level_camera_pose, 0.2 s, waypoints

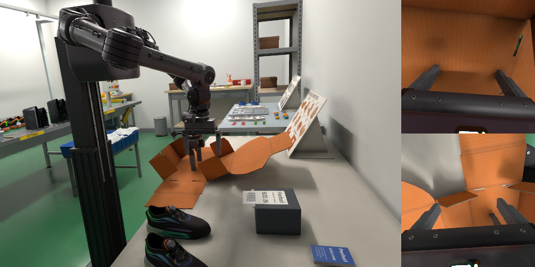R -13 296 942, 0 100 2, -96 -1 28, 110. L -46 409 1129, 4 100 -1, 21 0 98, 110. Base. Camera 1224, -2 23 97, 100 7 0
R497574485500600502404499528110 L489602532504600499521500598110 B500500500

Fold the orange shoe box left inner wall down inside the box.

R497578486500600500402500522110 L489605532505600499521500598110
